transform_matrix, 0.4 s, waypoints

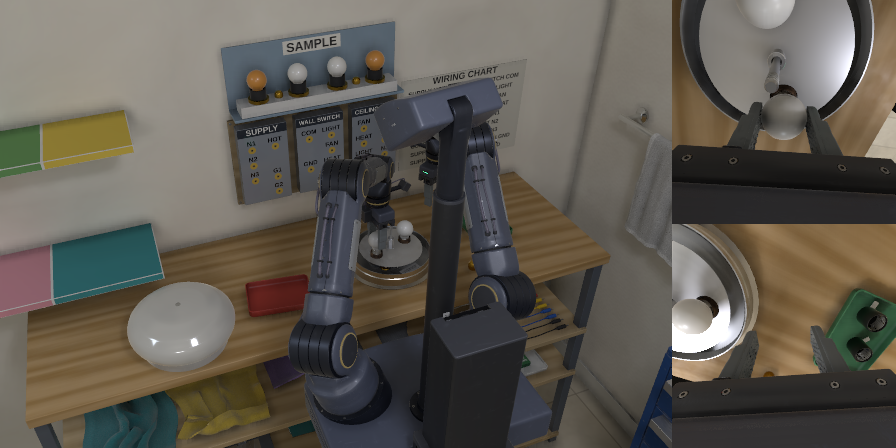R 576 -306 1002, 0 0 -100, 49 -87 0, 56. L 499 -96 961, 0 0 -100, -100 -10 0, 46. Base. Camera -819 460 2042, 77 -26 -58, -34 -94 -3
right matrix: 0.872 0.490 0.002 0.576 0.490 -0.872 0.002 -0.306 0.003 -0.001 -1.000 1.002; gripper: 0.056
left matrix: 0.098 -0.995 -0.005 0.499 -0.995 -0.098 0.000 -0.096 0.000 0.005 -1.000 0.961; gripper: 0.046
base: 0.000 0.000 0.000

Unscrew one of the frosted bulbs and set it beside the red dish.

left matrix: -0.015 -1.000 -0.004 0.499 -1.000 0.015 0.005 -0.087 -0.005 0.004 -1.000 0.990; gripper: 0.043
base: 0.001 0.000 0.000
